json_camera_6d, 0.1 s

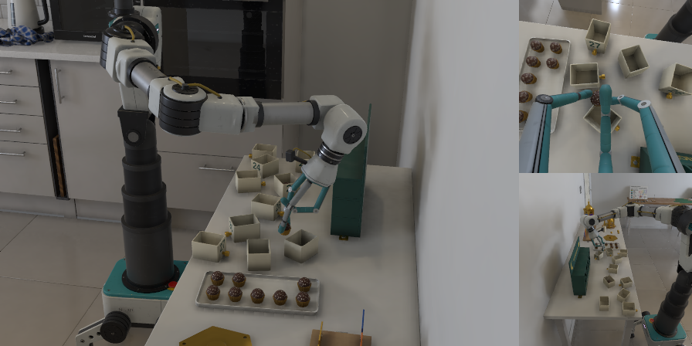R 72 128 1613, -43 80 42, 49 -18 85, 42, tips 0 -36 199, 3 2 198, 37 -21 137. Base. Camera 879, 0 -91 -42
{"arm": {"position": [0.072, 0.128, 1.613], "rotation": [-0.760, -0.569, 0.315, 0.489, -0.182, 0.853], "gripper": 0.042, "thumb": [0.000, -0.036, 0.199], "index": [0.003, 0.002, 0.198], "middle": [0.037, -0.021, 0.137]}, "base": [0.000, 0.000, 0.000]}

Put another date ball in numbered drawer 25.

{"arm": {"position": [0.077, 0.085, 1.688], "rotation": [-0.715, -0.597, 0.365, 0.563, -0.181, 0.806], "gripper": 0.040, "thumb": [0.000, -0.029, 0.198], "index": [0.001, -0.008, 0.195], "middle": [0.037, -0.021, 0.137]}, "base": [0.000, 0.000, 0.000]}
